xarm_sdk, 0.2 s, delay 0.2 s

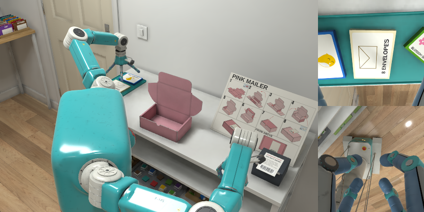R 463 -224 165, 0 14 -99, -69 -71 -10, 36, tips 0 -24 123, 25 0 123, 0 25 123, -25 0 123. L 160 713 106, -1 0 -100, -7 -100 0, 126, tips 0 101 104, 99 0 105, 0 -99 106, -98 0 107. Base. Camera 89 -889 968, 15 81 -56, 98 -17 1
right.set_servo_cartesian([462.7, -224.1, 164.8, -174.0, 5.5, -43.7])
right.set_gripper_position(243)
right.move_thumb(0.0, -24.5, 123.0)
right.move_index(24.6, 0.0, 123.4)
right.move_middle(0.0, 25.0, 123.1)
right.move_ring(-25.2, 0.0, 123.1)
left.set_servo_cartesian([160.0, 713.5, 105.9, 179.8, 0.4, -4.0])
left.set_gripper_position(850)
left.move_thumb(0.0, 100.8, 103.8)
left.move_index(99.1, 0.0, 105.4)
left.move_middle(0.0, -98.9, 105.6)
left.move_ring(-97.7, 0.0, 107.0)
base.move(0.0, 0.0, 0.0)

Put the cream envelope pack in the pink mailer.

right.set_servo_cartesian([463.1, -224.0, 164.4, -174.0, 5.6, -43.7])
right.move_thumb(0.0, -24.7, 122.6)
right.move_index(24.5, 0.0, 123.4)
right.move_middle(0.0, 25.5, 123.2)
right.move_ring(-24.6, 0.0, 122.6)
left.set_servo_cartesian([140.6, 732.3, 73.1, 179.8, 0.5, -2.9])
left.move_thumb(0.0, 96.8, 106.8)
left.move_index(94.2, 0.0, 109.5)
left.move_middle(0.0, -95.0, 109.7)
left.move_ring(-97.9, 0.0, 107.0)
base.move(0.3, 0.0, 0.0)
